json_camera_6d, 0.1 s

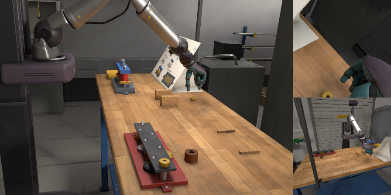R 231 -48 1403, -4 95 31, 89 -11 45, 30, tips 15 15 124, 15 78 125, 6 44 74, -10 40 66, -22 39 59. Base. Camera 447, 4 -95 -31
{"arm": {"position": [0.231, -0.048, 1.403], "rotation": [-0.460, -0.292, 0.838, 0.887, -0.108, 0.449], "gripper": 0.030, "thumb": [0.015, 0.015, 0.124], "index": [0.015, 0.078, 0.125], "middle": [0.006, 0.044, 0.074], "ring": [-0.010, 0.040, 0.066], "little": [-0.022, 0.039, 0.059]}, "base": [0.000, 0.000, 0.000]}

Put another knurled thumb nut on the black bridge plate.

{"arm": {"position": [0.230, -0.028, 1.409], "rotation": [-0.460, -0.292, 0.838, 0.887, -0.108, 0.449], "gripper": 0.023, "thumb": [0.015, 0.020, 0.124], "index": [0.015, 0.073, 0.125], "middle": [0.006, 0.044, 0.075], "ring": [-0.010, 0.040, 0.066], "little": [-0.021, 0.040, 0.059]}, "base": [0.000, 0.000, 0.000]}
